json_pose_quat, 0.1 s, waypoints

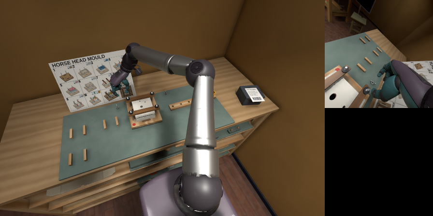R 624 154 164, -1 0 -100, -18 98 0, 23, tips 15 19 124, 15 71 125, 7 44 74, -10 40 66, -22 39 59. Base. Camera 15 129 751, 59 -20 -78, -32 -95 0
{"arm": {"position": [0.624, 0.154, 0.164], "rotation": [0.003, 0.089, -0.996, 0.001], "gripper": 0.023, "thumb": [0.015, 0.019, 0.124], "index": [0.015, 0.071, 0.125], "middle": [0.007, 0.044, 0.074], "ring": [-0.010, 0.040, 0.066], "little": [-0.022, 0.039, 0.059]}, "base": [0.000, 0.000, 0.000]}

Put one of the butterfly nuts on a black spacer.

{"arm": {"position": [0.658, 0.208, 0.104], "rotation": [-0.001, 0.113, -0.994, -0.001], "gripper": 0.017, "thumb": [0.015, 0.023, 0.123], "index": [0.016, 0.066, 0.125], "middle": [0.007, 0.044, 0.073], "ring": [-0.010, 0.040, 0.065], "little": [-0.021, 0.039, 0.059]}}
